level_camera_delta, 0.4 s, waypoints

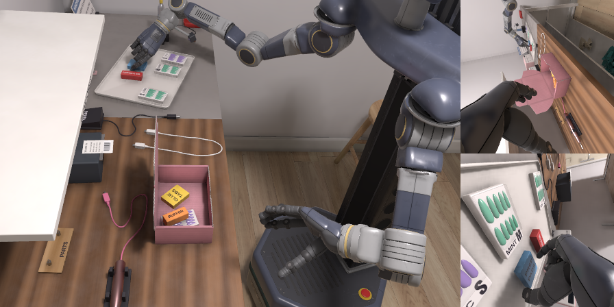R -241 875 1379, -63 77 9, -14 0 -99, 39, tips 15 10 124, 15 84 125, 6 44 74, -10 40 66, -22 39 60. L 159 720 517, -83 53 -15, 17 0 -98, 96, tips 15 12 123, 21 -106 124, 4 -106 125, -13 -107 122, -28 -104 102. Base. Camera 904, 7 68 73, 100 -10 0

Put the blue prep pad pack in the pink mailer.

R500513500500500500499t500501500i500498500m500500500r500500500l501500500 L500500500 B500500500
